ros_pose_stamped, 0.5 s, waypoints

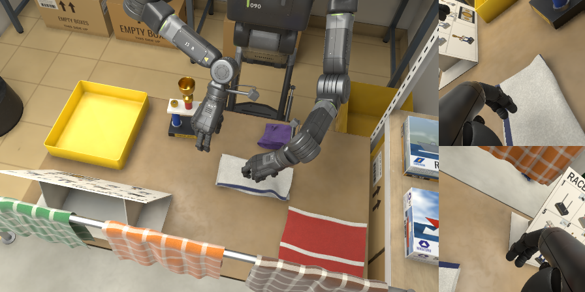R 540 -86 186, 0 1 -100, 96 -29 0, 57, tips 15 11 125, 24 83 125, 6 83 125, -10 40 66, -21 39 60. L 555 82 60, -1 2 -100, -16 99 2, 64, tips 15 -7 125, 24 -86 126, 6 -86 125, -10 -40 66, -22 -39 59. Base. Camera 1177 70 1173, -53 -11 -84, -22 98 1
right_pose: {position: {x: 0.5399, y: -0.0864, z: 0.1858}, orientation: {x: -0.804, y: -0.595, z: -0.002, w: 0.002}}
right_gripper: {position: 0.0572}
right_thumb: {thumb_x: 0.0149, thumb_y: 0.0106, thumb_z: 0.1247}
right_index: {index_x: 0.0236, index_y: 0.0829, index_z: 0.1252}
right_middle: {middle_x: 0.0062, middle_y: 0.0827, middle_z: 0.1251}
right_ring: {ring_x: -0.0098, ring_y: 0.0399, ring_z: 0.0660}
right_little: {little_x: -0.0208, little_y: 0.0391, little_z: 0.0596}
left_pose: {position: {x: 0.5547, y: 0.0823, z: 0.0601}, orientation: {x: 0.080, y: -0.997, z: -0.011, w: 0.003}}
left_gripper: {position: 0.0643}
left_thumb: {thumb_x: 0.0150, thumb_y: -0.0071, thumb_z: 0.1245}
left_index: {index_x: 0.0237, index_y: -0.0864, index_z: 0.1256}
left_middle: {middle_x: 0.0063, middle_y: -0.0864, middle_z: 0.1253}
left_ring: {ring_x: -0.0103, ring_y: -0.0404, ring_z: 0.0662}
left_little: {little_x: -0.0216, little_y: -0.0393, little_z: 0.0591}
base: {forward: 0.0000, left: 0.0000, turn_left: 0.000}

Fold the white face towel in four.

right_pose: {position: {x: 0.5376, y: -0.0874, z: 0.1884}, orientation: {x: -0.804, y: -0.595, z: 0.000, w: 0.000}}
right_gripper: {position: 0.0575}
right_thumb: {thumb_x: 0.0149, thumb_y: 0.0104, thumb_z: 0.1247}
right_index: {index_x: 0.0236, index_y: 0.0831, index_z: 0.1252}
right_middle: {middle_x: 0.0062, middle_y: 0.0828, middle_z: 0.1251}
right_ring: {ring_x: -0.0099, ring_y: 0.0399, ring_z: 0.0661}
right_little: {little_x: -0.0205, little_y: 0.0391, little_z: 0.0596}
left_pose: {position: {x: 0.5371, y: 0.0608, z: 0.0409}, orientation: {x: -0.001, y: -1.000, z: 0.010, w: 0.000}}
left_gripper: {position: 0.0649}
left_thumb: {thumb_x: 0.0152, thumb_y: -0.0067, thumb_z: 0.1245}
left_index: {index_x: 0.0236, index_y: -0.0864, index_z: 0.1256}
left_middle: {middle_x: 0.0062, middle_y: -0.0866, middle_z: 0.1253}
left_ring: {ring_x: -0.0104, ring_y: -0.0406, ring_z: 0.0664}
left_little: {little_x: -0.0211, little_y: -0.0400, little_z: 0.0588}
base: {forward: -0.0001, left: -0.0002, turn_left: 0.000}
